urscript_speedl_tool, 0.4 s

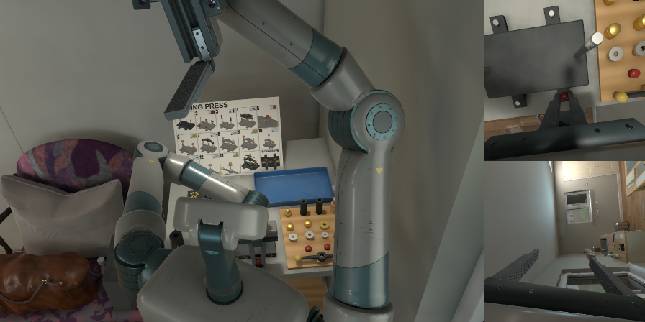R -106 216 422, -15 -9 -98, 22 97 -12, 128. L -38 1237 913, 0 100 0, 100 0 5, 20. Base. Camera 2119, -5 66 75, 100 7 0

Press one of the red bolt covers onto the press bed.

speedl(in_tool([0.000, 0.000, 0.000, 0.00, 0.00, 0.00]), a=5) # right
rq_move(0) # right
speedl(in_tool([0.000, 0.000, 0.000, 0.00, -0.01, 0.00]), a=5) # left
rq_move(195) # left
set_base([0.000, 0.000, 0.000])
